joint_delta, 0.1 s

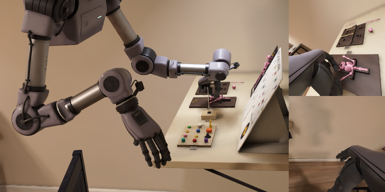R joints -20 10 136 0 -90 40, 327 -305 162, -8 23 -97, 84 -50 -19, 96, tips 15 -12 123, 26 105 124, 5 106 125, -16 106 122, -40 102 103. L joints 15 13 69 -17 -107 128, 398 477 42, 2 2 -100, 70 -71 0, 5, tips 15 -32 108, 22 -61 110, 5 -43 74, -11 -40 66, -27 -38 60. Torso joints 690. Base. Camera 678 -1446 724, -28 91 -32, 96 26 -11

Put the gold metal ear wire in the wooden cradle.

Rt500500500i500500500r500500500 L445499584454534417500t500500500i500500500m500500500r500500500l500500499 B500500500
